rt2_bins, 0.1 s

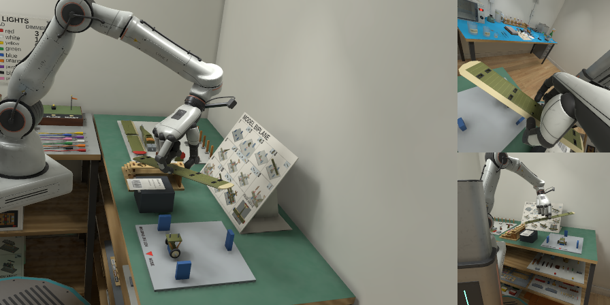R 310 -441 201, -1 -16 -99, -100 5 1, 29, tips 23 33 155, 24 101 157, 9 64 89, -14 61 80, -31 59 72. Base. Camera -599 -1291 793, 74 56 -38, 64 -75 16

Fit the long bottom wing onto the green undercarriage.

0 117 115 128 128 128 112 229 128 128 128 128 128 128 128 128 128 128 128 128 128 128 128 128 128 128
